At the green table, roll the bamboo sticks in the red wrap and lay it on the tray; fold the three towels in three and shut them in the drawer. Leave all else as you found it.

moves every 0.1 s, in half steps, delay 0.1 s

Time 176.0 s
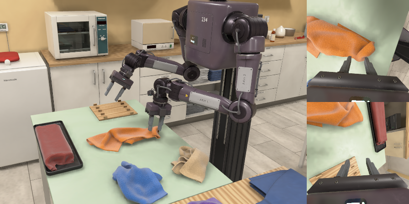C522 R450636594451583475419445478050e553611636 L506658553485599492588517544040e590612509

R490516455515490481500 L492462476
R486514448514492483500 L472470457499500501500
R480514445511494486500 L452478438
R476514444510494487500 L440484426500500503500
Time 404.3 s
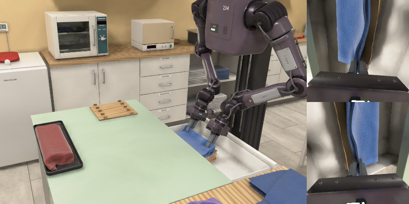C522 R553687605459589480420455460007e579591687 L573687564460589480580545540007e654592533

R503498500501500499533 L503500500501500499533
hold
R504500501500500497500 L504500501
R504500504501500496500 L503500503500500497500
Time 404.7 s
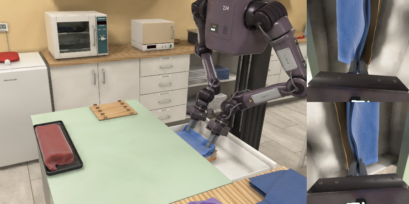C522 R553687604460589480420455460009e579591687 L573687564460589480580545540014e654592533

R503500503 L503498503501500496500
R504500501503500497500 L503498503503500494500
R511500505505500489500 L511500505505500489500
R517498508508500483500 L519500509509500484500
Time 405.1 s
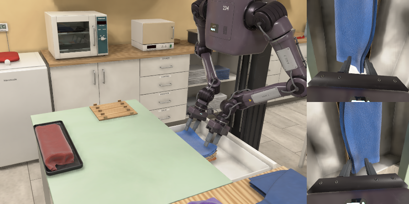C522 R555687605463591482419459459040e579591687 L574687565464591482582541541040e654592533

R520498511511500480500 L521498509509500481500
R523498511511500480500 L521498509511500480500
R522496512511500480500 L521496509511500480500
R523492511509500479500 L523492511509500479500
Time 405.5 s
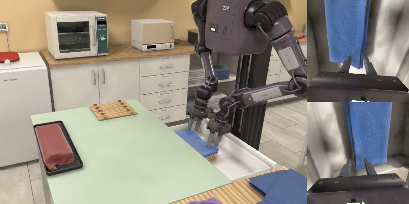C522 R559687607477597489414475457040e580590689 L579687567477597489586525544040e656591532

R523492511509500479500 L523492514509500479500
R520488511509500481500 L520488511509500481500
R510464504505500489500 L509464505507500490500
R501440499 L500442500
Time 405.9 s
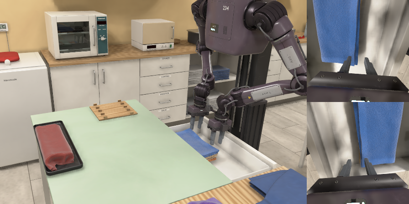C522 R563684610491600496411490455040e582589689 L583684569491600496589510545040e657590534

R496430499 L496432496
R493434496 L494436497
R496462499 L496460499
R499488499
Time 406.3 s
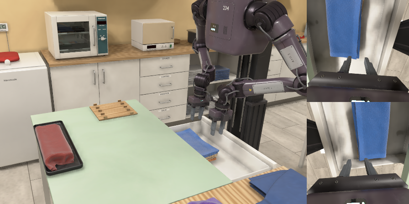C522 R562669609492600495411491455040e576587694 L582670569491600496589509545040e657588527

hold
hold
R493480504501500499500 L538498500499500501494
R483462509503500497500 L575498499496500504500
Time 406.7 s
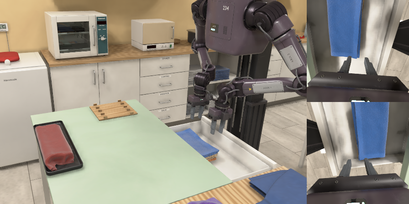C522 R562669609493600496411492455040e575587694 L583670568491600496589510545040e657588526

R482456510503500497500 L589498496496500507500
R483456509501500496500 L589498499497500506500
R478460506503500494500 L585504512497500506494
R475464506503500494500 L583510523497500506496
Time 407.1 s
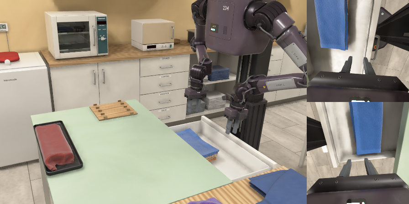C522 R558659611496600497411495455040e573585697 L602669568487599494588514544031e662580517

R472466506503502494500 L581514528497500506500
R475470506503500494500 L574518526497500506500
R486482503503500497500 L547536517496500504500
R494494500 L517556508497500503500
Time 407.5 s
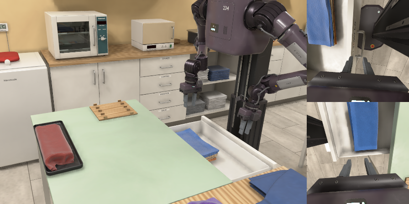C522 R553652612500600500411500455040e579585695 L619673574483598492588519544030e667576519

R497500500500500500500 L503564503
R499500501 L501560501500500500500
L503536500
hold
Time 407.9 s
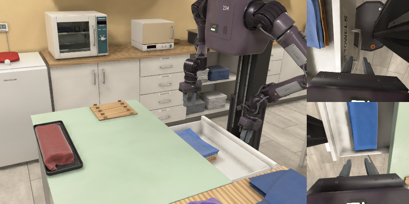C522 R552652612500600500411500455040e579585695 L620686575481598490587521544030e666580523

L500500500
hold
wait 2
R499500499
L499498499
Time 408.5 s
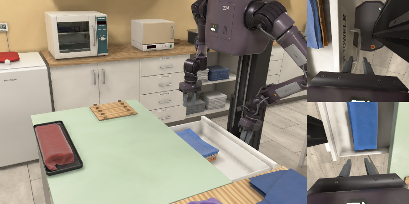C522 R552652612500600500411500455040e579585695 L620687575482598491587521544030e665580523

R499500499
hold
hold
hold
L496526499
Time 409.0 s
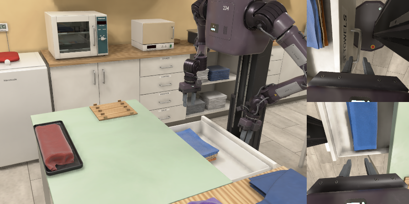C522 R552652612500600500411500455040e579585695 L620686574482598491587521544030e665580523

L491550497
L489556497
L490552499
L494532500
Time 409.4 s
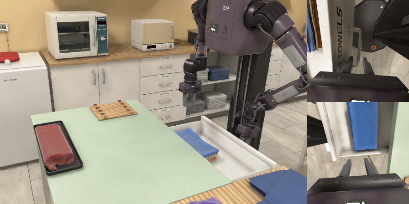C522 R552652612500600500411500455040e579585695 L618697574482598491587521544030e663584526

hold
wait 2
L500500500500500500470
hold
hold
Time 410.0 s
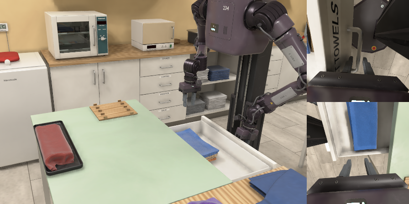C522 R552652612500600500411500455040e579585695 L618699574482598491587521544030e662585527

hold
hold
hold
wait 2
L480498489496500510500
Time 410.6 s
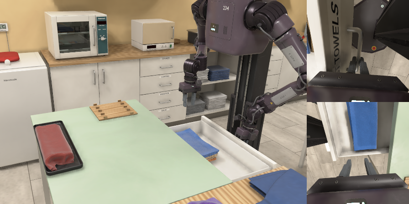C522 R552652612500600500411500455040e579585695 L618699574482598491587521544010e662585527

L461498480491500519500
L443498470488500524500
L437498468488500524500
L438498469488502524500
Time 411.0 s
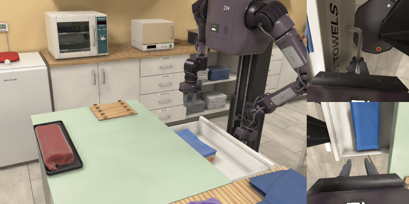C522 R552652612500600500411500455040e579585695 L614699572473595486585530543011e661586529

L438498469488502524500
L443498470489502523500
L444498472489500523500
L444498472488500524500
